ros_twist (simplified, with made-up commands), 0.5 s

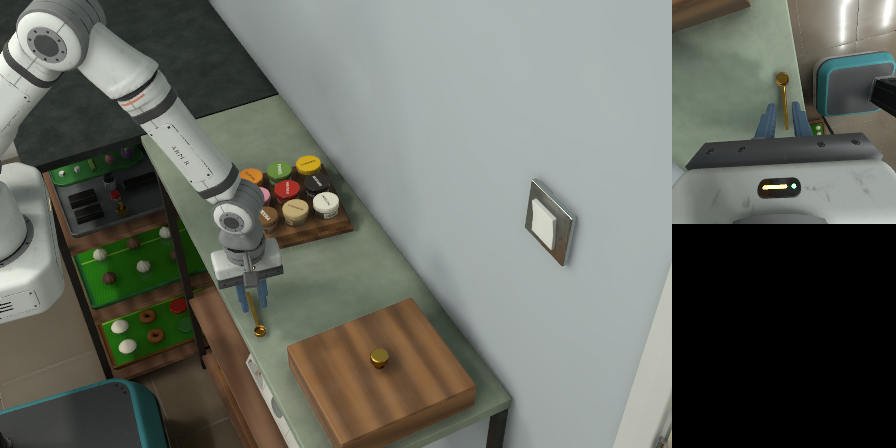R 478 -254 45, 0 0 -100, -100 4 0, 22. Base. Camera 319 -1281 1186, 22 70 -68, 94 -33 -4

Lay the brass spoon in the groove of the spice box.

twist: {linear: {x: -0.002, y: 0.000, z: -0.047}, angular: {x: 0.00, y: 0.00, z: 0.00}}
gripper: {position: 0.022}
cmd_vel: {linear: {x: 0.000, y: 0.000}, angular: {z: 0.000}}
